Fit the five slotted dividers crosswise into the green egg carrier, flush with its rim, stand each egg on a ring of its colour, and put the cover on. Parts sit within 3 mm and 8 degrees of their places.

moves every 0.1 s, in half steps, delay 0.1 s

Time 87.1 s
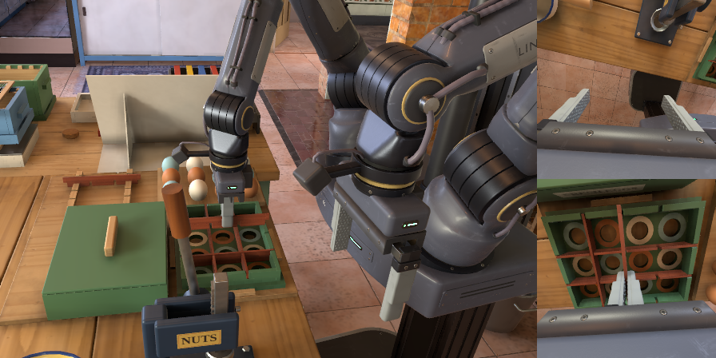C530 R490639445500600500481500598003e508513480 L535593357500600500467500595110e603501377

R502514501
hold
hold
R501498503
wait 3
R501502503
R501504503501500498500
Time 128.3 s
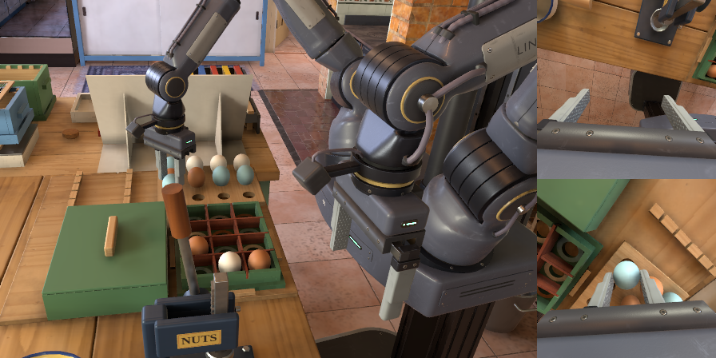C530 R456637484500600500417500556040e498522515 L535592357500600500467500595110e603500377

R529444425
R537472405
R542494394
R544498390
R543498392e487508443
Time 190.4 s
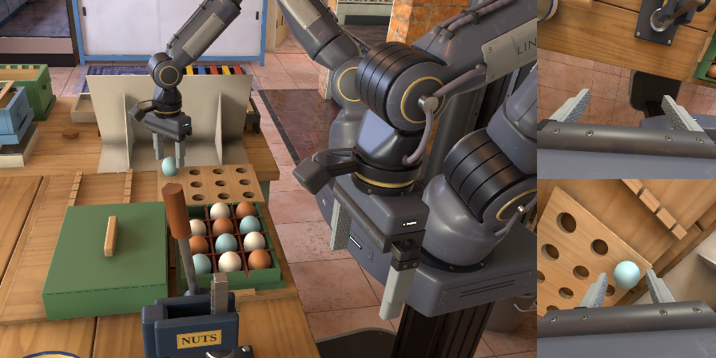C530 R450643514500600500417500556058e501529535 L535592357500600500467500595110e603500377

hold
R502498501500500500479
hold
hold
hold
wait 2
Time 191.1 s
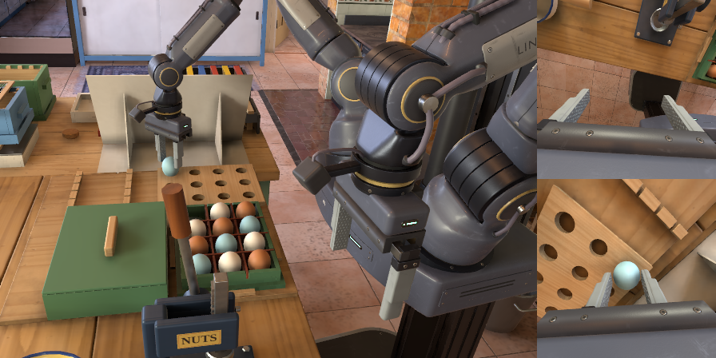C530 R450644514500600500417500556040e501529536 L535592357500600500467500595110e603500377

hold
hold
R503480499
R502458496
R506434485
R515424469
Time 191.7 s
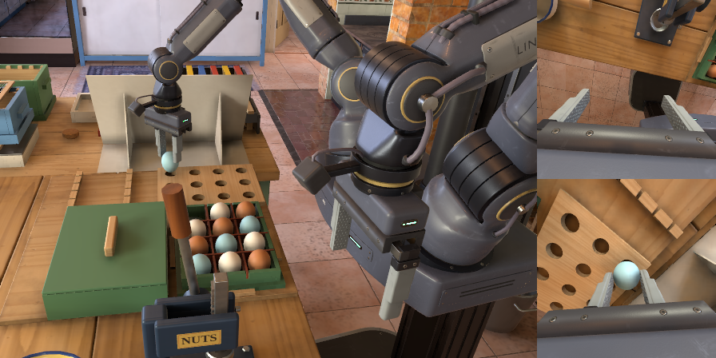C530 R450636513500600500417500556040e504525535 L535592357500600500467500595110e603500377

R526438444e528466484
R534464423
R540486410
R541494407
R542498405
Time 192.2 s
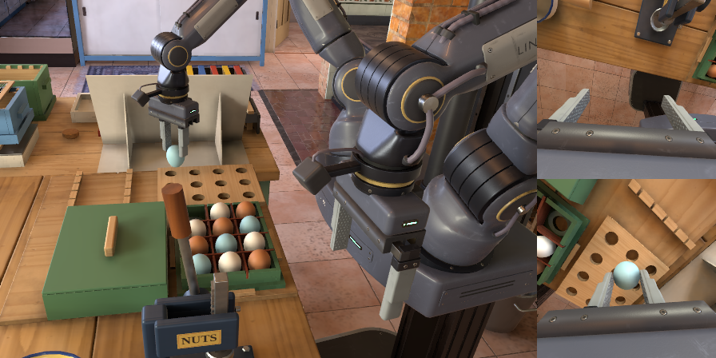C530 R457627496500600500417500556040e508519530 L535592357500600500467500595110e603501377

R541498407
R541500407
R540502408
R539512417
R534522423e469514459
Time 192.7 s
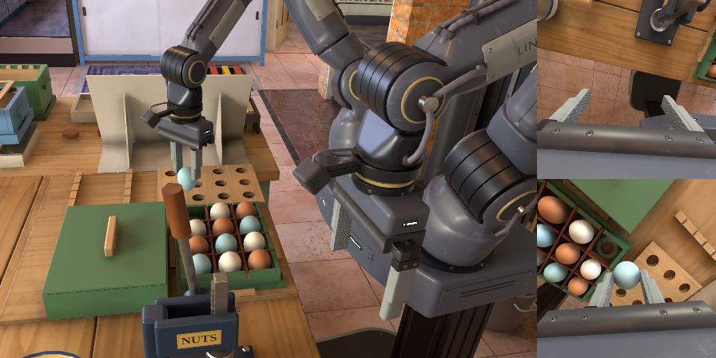C530 R468628471500600500417500556040e504517519 L535592357500600500467500595110e603501377

R522530453
R511530479
R504520495
hold
hold
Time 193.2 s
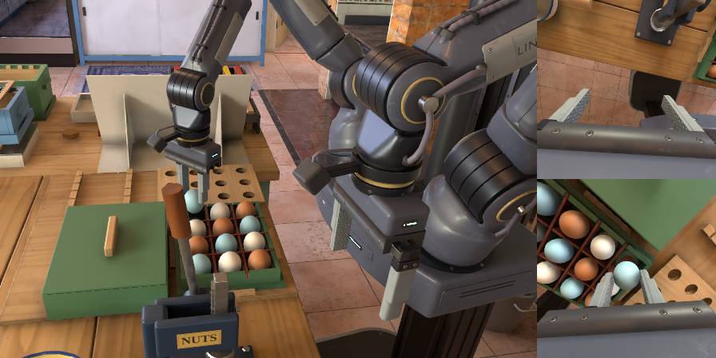C530 R471635462500600500417500556040e498521512 L535593357500600500467500595110e603501377

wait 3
R501498503
hold
R501500503
hold
hold
R500510500
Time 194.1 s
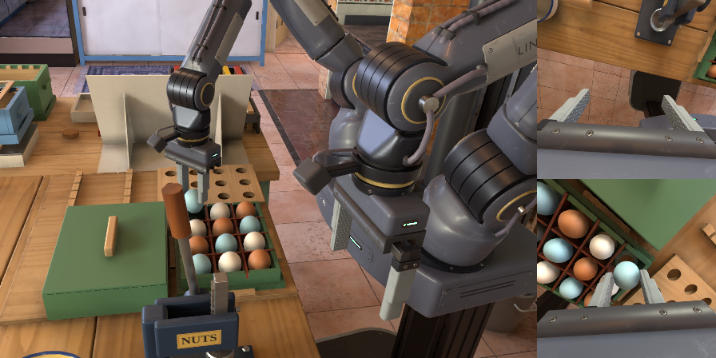C530 R471635463500600500417500556040e498521512 L535593357500600500467500595110e603501377

R500524500
R502536501
R502536501
R502530501
R502520501499500502518
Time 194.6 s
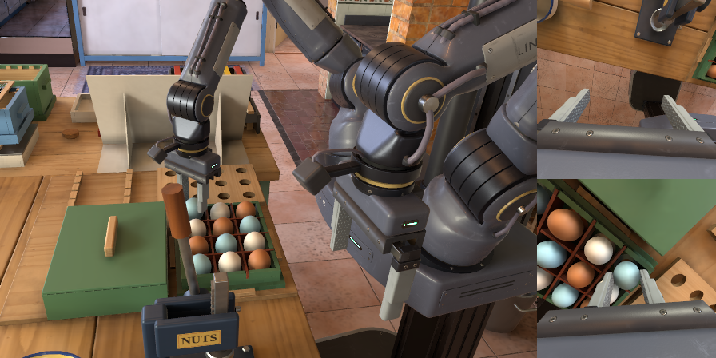C530 R471641463501600500417500556040e494524509 L535593357500600500467500595110e603501377

hold
R502500501
hold
hold
hold
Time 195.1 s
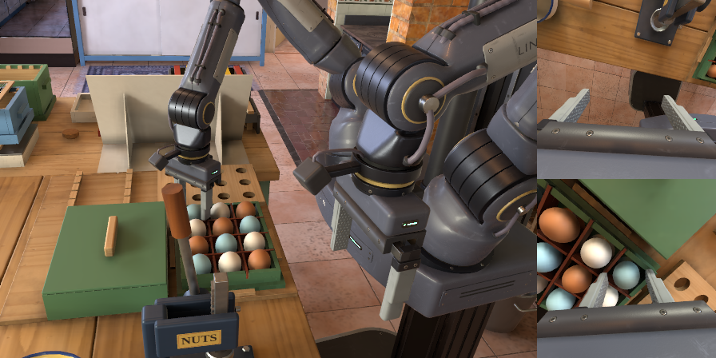C530 R471644462500600500417500556058e493526508 L535593357500600500467500595110e603501377

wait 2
R502476501500498500500
R499452497500496500500
R484430482500490500500
R467424465500482500487
R460442455500472500500
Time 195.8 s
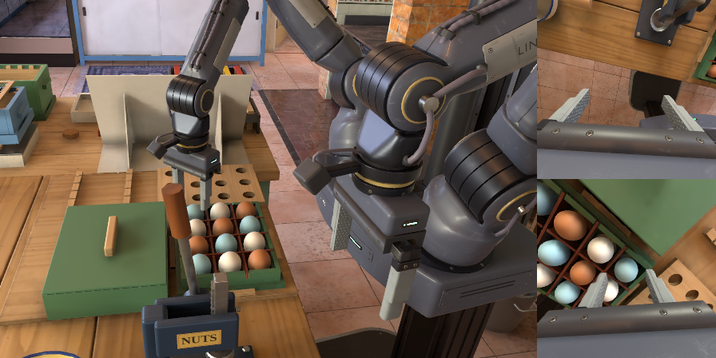C530 R470636461500600500415500553058e496522510 L535592357500600500467500595110e603501377

R460468455500466500500
R458486454500464500500
R454490450500462500500e463538474
R448494444500460500500e459546468
R443498439500460500500
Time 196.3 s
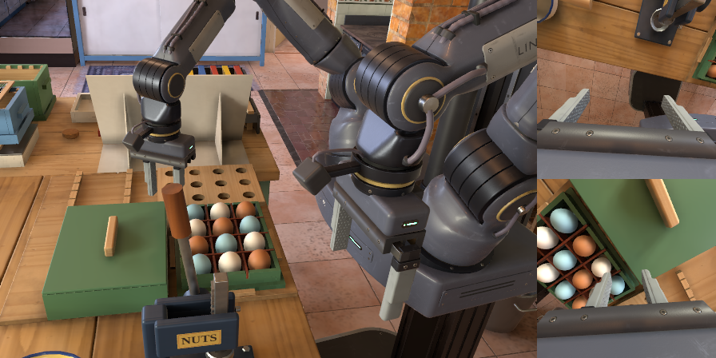C530 R458627449500600500403500526045e492527506 L535593357500600500467500595110e603500377

R448500444499460502500
R455500451499462502500
R455502453499466502500
R455504451499472502500
R465510459500482500500
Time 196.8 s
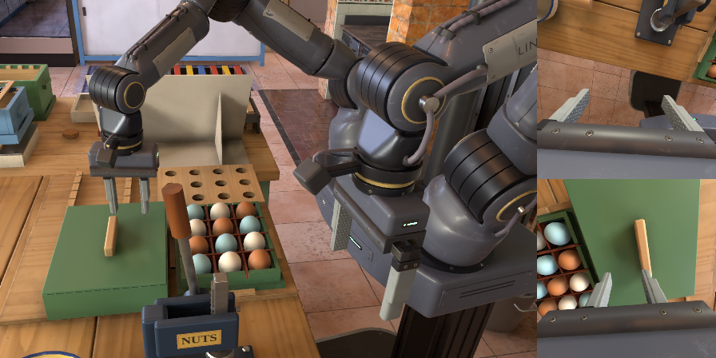C530 R444627434500600500400500491045e483538496 L535592357500600500467500595110e603501377

R476512475500490500500
R488510488
R496502498499498502500
hold
R502498501
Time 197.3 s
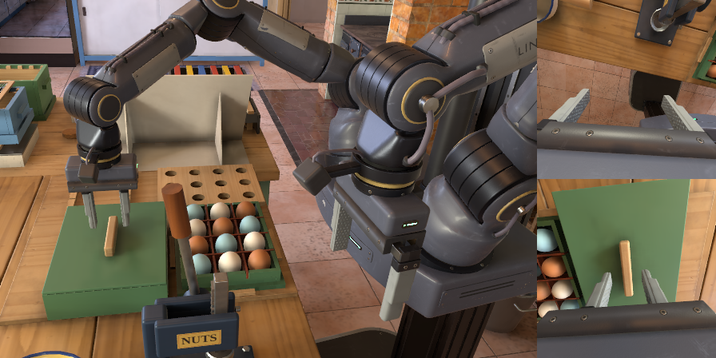C530 R438629428500600500402501481045e480545489 L535593357500600500467500595110e603501377

hold
hold
R502516501
R502534501
R502542501
R502536501
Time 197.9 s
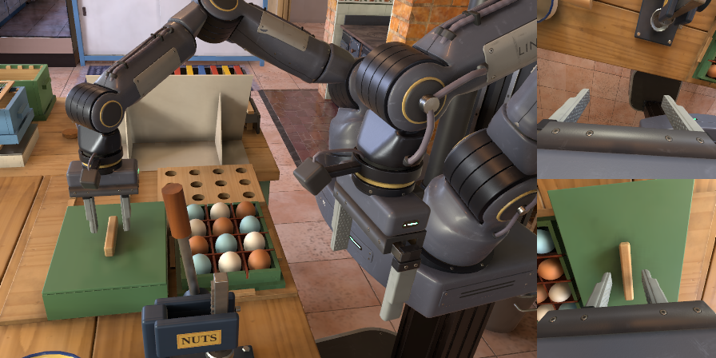C530 R438633428500600500402500481045e480546488 L535593357500600500467500595110e603501377

R501522503
R501506503
hold
R502498501500500500460
R502498501500500500460
R502498501500500500460
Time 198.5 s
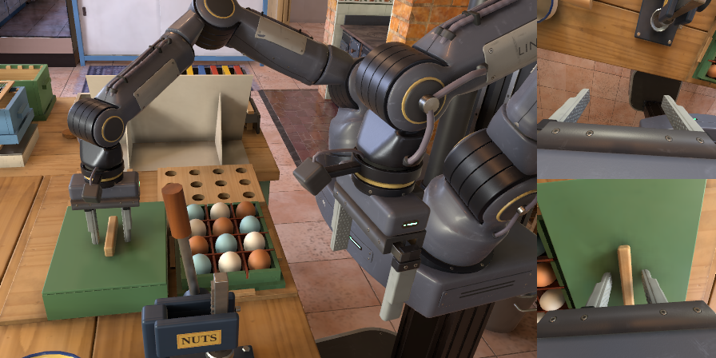C530 R438638428500600500402500481045e479548488 L535593357500600500467500595110e603501377

hold
R502498501499500502460
hold
R502498501500500500500
hold
hold
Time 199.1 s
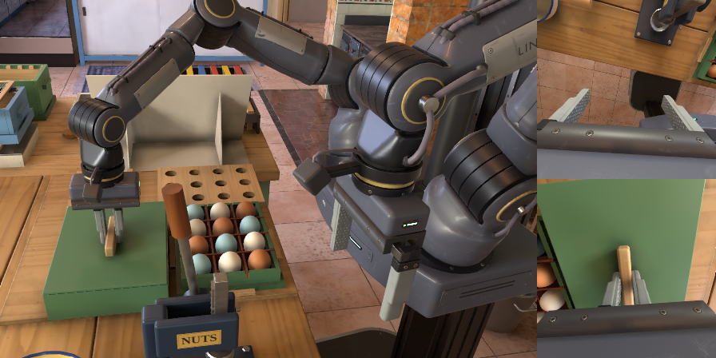C530 R438638428500600500402500481015e479548488 L535593357500600500467500595110e603501377

hold
R501476503
R502452501
R509422504e514466514
R525408508e520454524
R554422520
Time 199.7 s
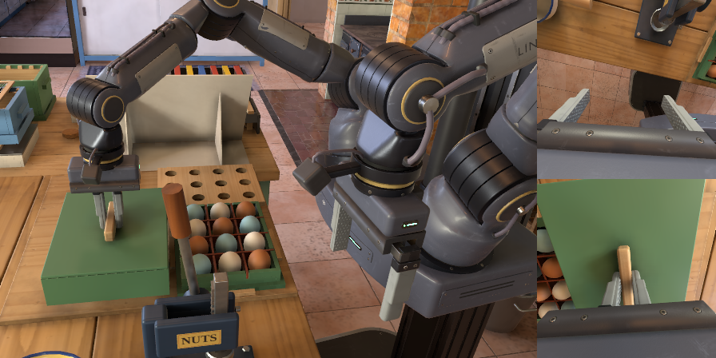C530 R440625428500600500402500481015e482541491 L535593357500600500467500595110e603501377

R585450529
R602480536
R606492538
R606498538
R606498536
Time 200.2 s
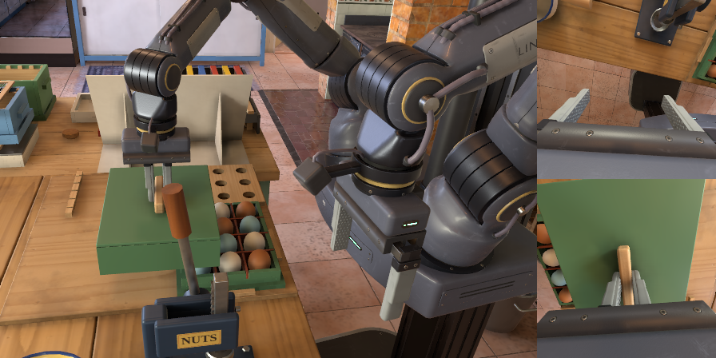C530 R462618436499600500402499481015e490528500 L535593357500600500467500595110e603501377

R608500536e537462531
R605506535
R579518529
R555530519
R528534510
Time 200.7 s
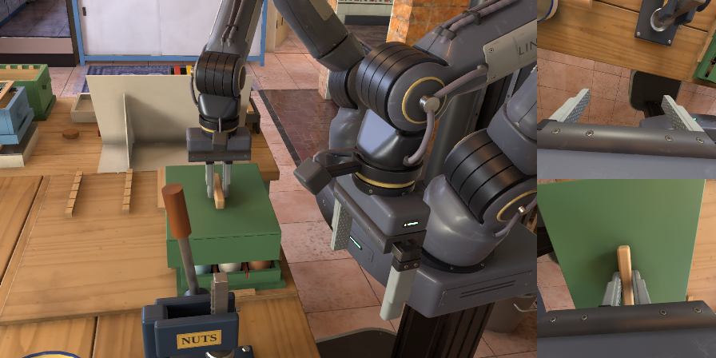C530 R487621444499600500402499481015e500518507 L535592357500600500467500595110e603501377

R511528505
R504512502
R502502501
R502498501
hold
hold
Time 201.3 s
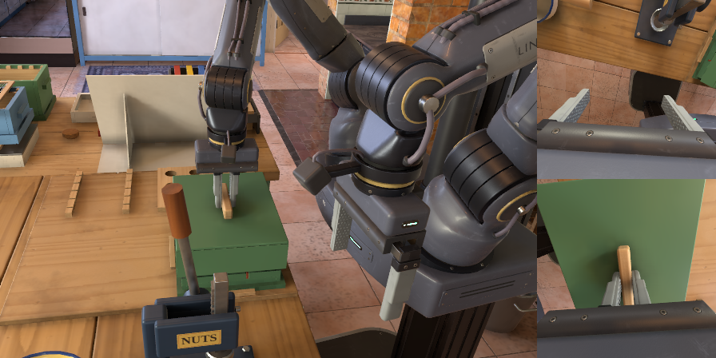C530 R489627445500600500402500481015e498520505 L535593357500600500467500595110e603501377

R502500501
R500504500
R501508498
R501508498
R500508500
R502508501
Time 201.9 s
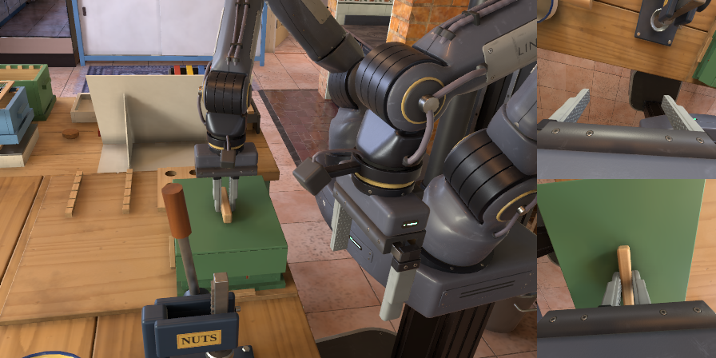C530 R489629444500600500402500481015e497521504 L535593357500600500467500595110e603501377

R502508501
R502508501
R501508503
R501508503
R502508501
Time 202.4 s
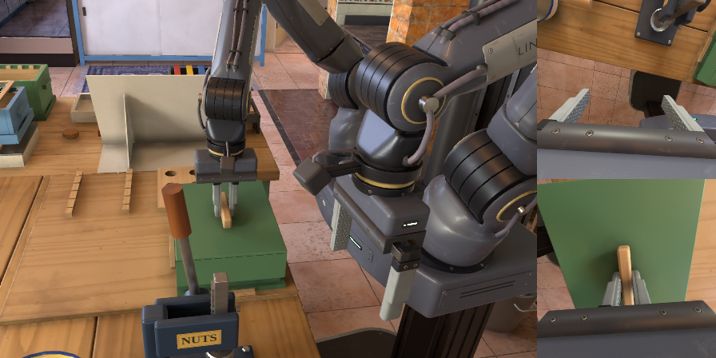C530 R489632444500600500402500481015e496522503 L535593357500600500467500595110e603501377

R502508501
R502508501
R502510501
R502510501
R501506503
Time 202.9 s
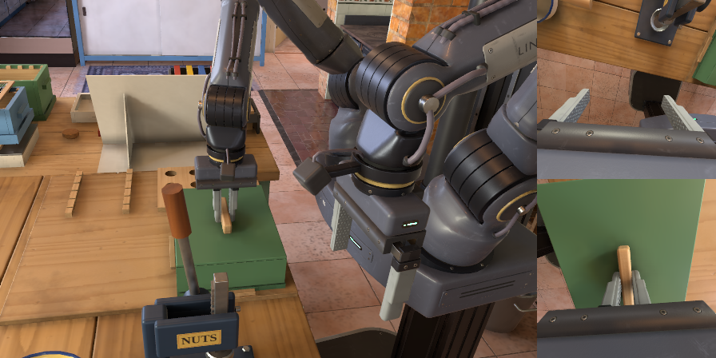C530 R489635444500600500402500481015e494524501 L535593357500600500467500595110e603501377

hold
R501502503
hold
hold
R502498501
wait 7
R502498501500500500529
hold
hold
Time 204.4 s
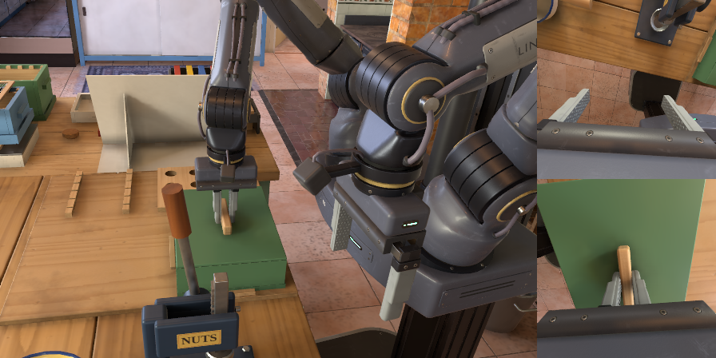C530 R489635444500600500402500481015e494524501 L535593357500600500467500595110e603501377

hold
hold
hold
R501498503
R501484503
R501462503
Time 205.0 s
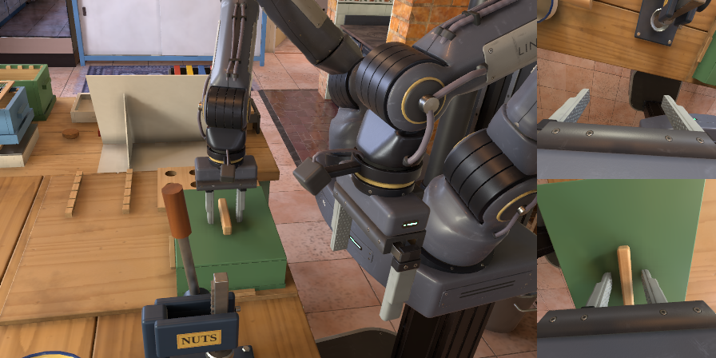C530 R489635444500600500402500481044e494523501 L535593357500600500467500595110e603501377

R506432502
R513410505
R525402508
R532406511
R530430512
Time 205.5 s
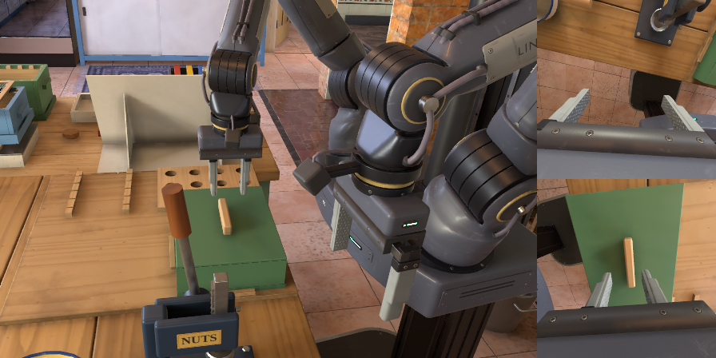C530 R491617445500600500402500481044e504515509 L535593357500600500467500595110e603501377

R524450510
R513474505
R506490502
hold
hold
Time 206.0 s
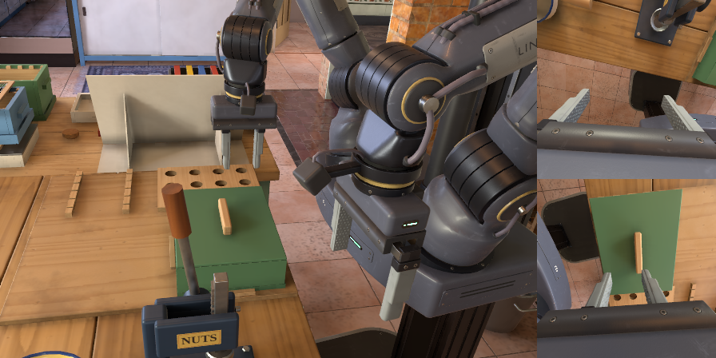C530 R496606446500600500402500481044e513509513 L535593357500600500467500595110e603501377

hold
hold
hold
hold
hold
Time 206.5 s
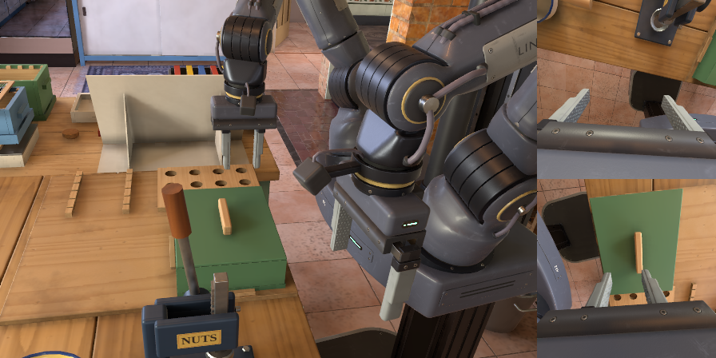C530 R496606447500600500402500481044e513509513 L535593357500600500467500595110e603501377

hold
hold
hold
hold
hold
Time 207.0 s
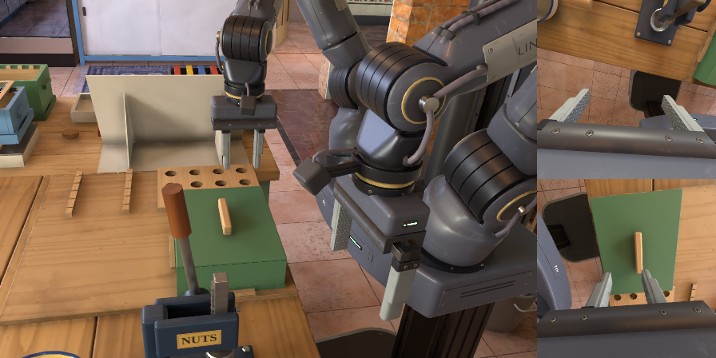C530 R496606447500600500402500481044e513509513 L535593357500600500467500595110e603501377

done
